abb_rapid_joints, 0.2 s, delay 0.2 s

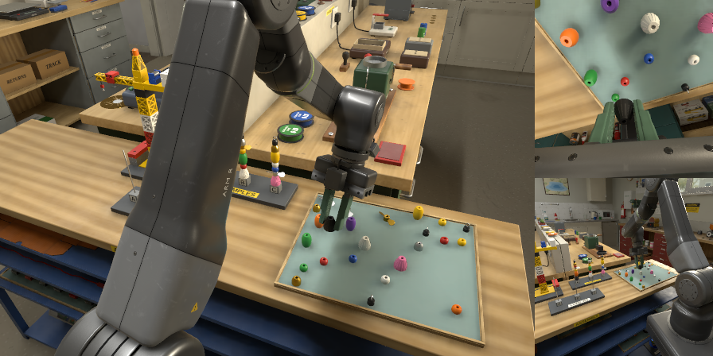R joints -7 43 82 3 75 8, 512 0 110, -34 1 -94, -4 -100 1, 24. Torso joints 462. Base. Camera -19 -256 624, 64 50 -58, 60 -80 -3
MoveAbsJ [-6.9,43.2,81.7,2.8,75.0,8.0], vmax, fine, tool0;
g_MoveTo 23.6;
Set_torso [461.8];
Set_base [0.0,0.0,0.0];

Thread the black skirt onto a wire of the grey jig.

MoveAbsJ [-17.3,39.0,82.4,7.7,77.3,19.7], vmax, fine, tool0;
g_MoveTo 17.8;
